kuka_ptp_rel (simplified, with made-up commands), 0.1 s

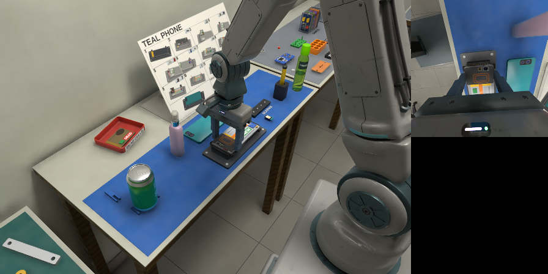R joints 14 22 -6 128 4 30 -108, 420 -129 785, -1 0 -100, 99 -11 -1, 64. Torso joints 405. Base. Camera 120 431 1359, 41 -62 -67, -84 -55 0

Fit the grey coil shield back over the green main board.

PTP_REL {A1 0.07, A2 0.42, A3 0.07, A4 0.01, A5 0.09, A6 -0.42, A7 -0.09}
GRIP(53.6)
